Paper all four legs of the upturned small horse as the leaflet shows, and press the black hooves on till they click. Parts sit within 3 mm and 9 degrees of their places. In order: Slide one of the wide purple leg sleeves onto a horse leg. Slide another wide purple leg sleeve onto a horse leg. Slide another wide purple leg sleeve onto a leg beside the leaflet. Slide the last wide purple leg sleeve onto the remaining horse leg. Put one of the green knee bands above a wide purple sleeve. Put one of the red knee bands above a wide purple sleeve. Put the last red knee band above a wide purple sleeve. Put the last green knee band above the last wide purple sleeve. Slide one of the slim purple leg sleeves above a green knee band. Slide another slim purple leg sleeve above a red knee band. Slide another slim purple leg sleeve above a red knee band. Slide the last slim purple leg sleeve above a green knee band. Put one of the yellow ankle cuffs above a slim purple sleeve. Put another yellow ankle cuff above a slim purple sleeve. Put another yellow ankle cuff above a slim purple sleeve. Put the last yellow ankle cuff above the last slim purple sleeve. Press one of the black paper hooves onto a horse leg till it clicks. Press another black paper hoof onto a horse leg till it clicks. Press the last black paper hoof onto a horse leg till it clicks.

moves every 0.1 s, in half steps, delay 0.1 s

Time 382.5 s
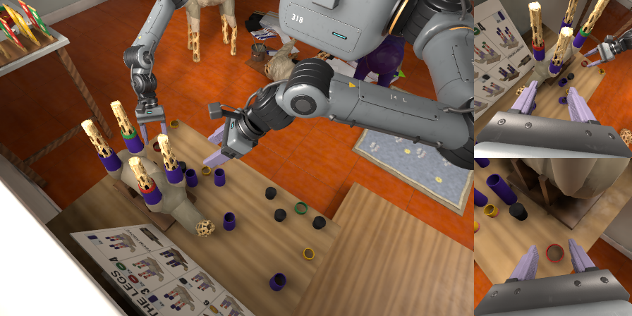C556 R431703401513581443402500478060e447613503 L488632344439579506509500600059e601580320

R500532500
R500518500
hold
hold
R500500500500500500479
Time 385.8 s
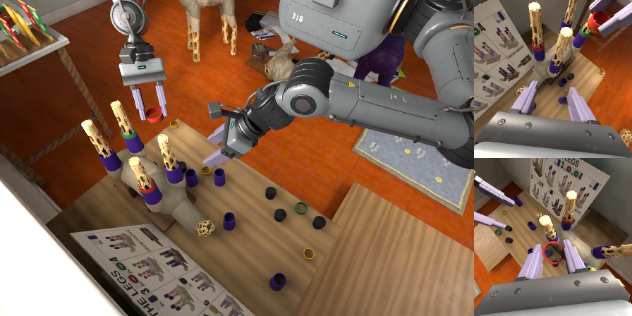C556 R455619357517581443404500471041e436582469 L488632344439579506509500600059e601580320

R530482428e511468431
R523492447e507478450
R514498467e505484472
hold
R502500496
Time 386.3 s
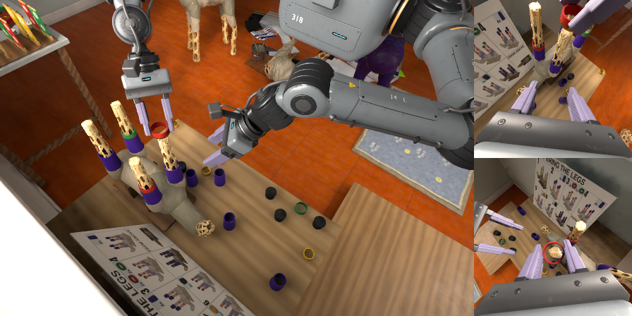C556 R460618347517581444404500471041e438576457 L488632344439579506509500600059e601580320

hold
R500500500
hold
hold
hold
R498500500
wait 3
R500506500
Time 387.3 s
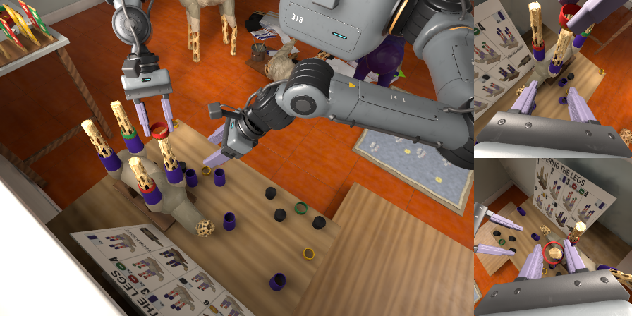C556 R460618347517581444404500471041e438577457 L488632344439579506509500600059e601580320

R500512500
R500522500
R500532500
R500548500
R502564500
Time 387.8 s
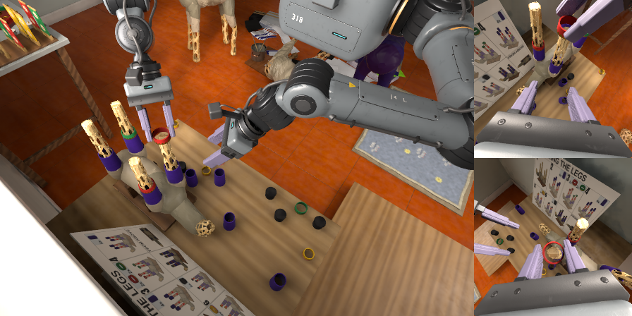C556 R459625347517581444404500471041e438580458 L488632344439579506509500600059e601580320

R502576500
R500584502
R500582502
R500576500
R500556500
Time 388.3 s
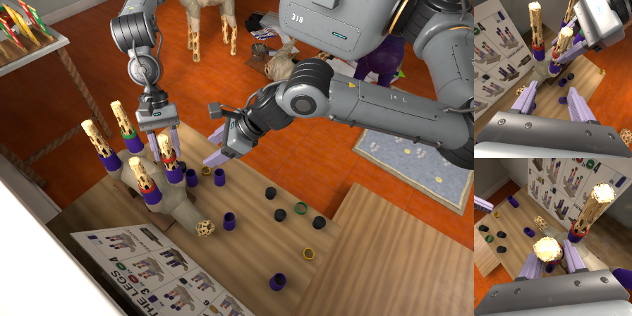C556 R460649347517581444404500471042e438591459 L488632344439579506509500600059e601580320

R500536500
R500520500
R500514500500498500514
hold
hold
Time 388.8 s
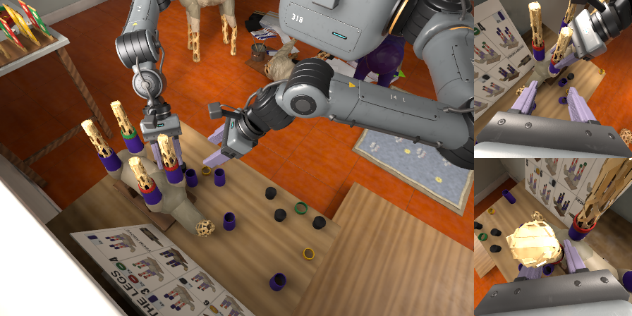C556 R460653347517581444405500470049e439593459 L488632344439579506509500600059e601580320

hold
hold
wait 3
R497500512500500498504
R494500530
R499504556
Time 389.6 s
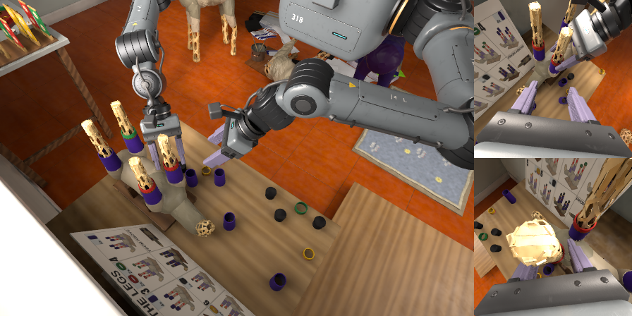C556 R459653349518581444405500470056e438593463 L488632344439579506509500600059e601580320

R514510573
R544520570
R571528554500496500500
R590530531500494500500
R595530517500494500500
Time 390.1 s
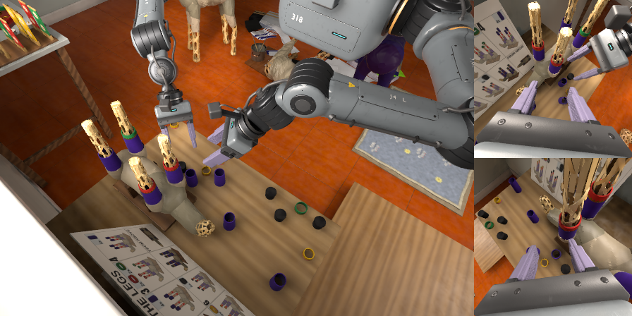C556 R473658366519581444405500468060e437597475 L488632344439579506509500600059e601580320

R598528503500494500500
R600526495500492500500e510522455
R599526487500492500500
R597524481500492500500
R597524477500492500500
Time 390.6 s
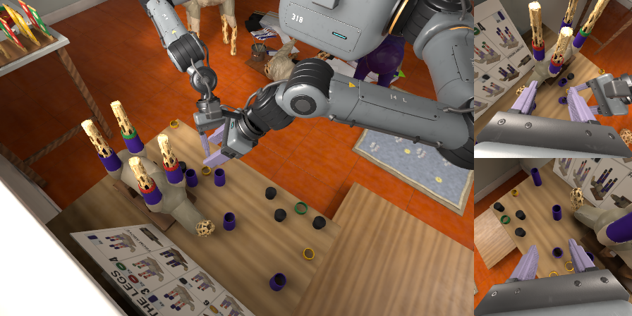C556 R497665365522581445407500463060e441604463 L488632344439579506509500600059e601580320

R597522471500492500500 L502500500
R595522469500490500500 L514500497
R594520465500490500500 L530500490
R592520463500492498500 L555500483
R592522461500492498500 L577500476
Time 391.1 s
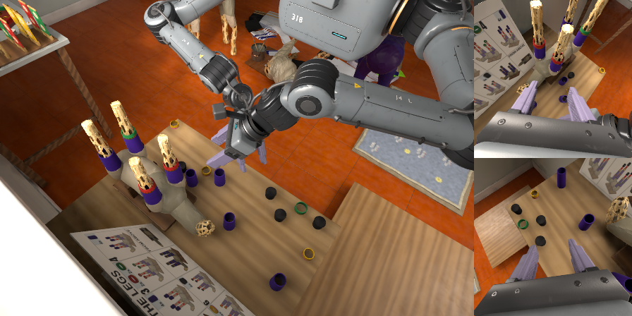C556 R524671356527581447411500455060e451612442 L492632342439579506509500600059e608580319

R592524461500492500500 L591502473
R590526459500492500500 L595502471
R588528459500494500500 L597500471
R586530460500494500500 L595500471500502500500
R580534464500494500500 L589500473
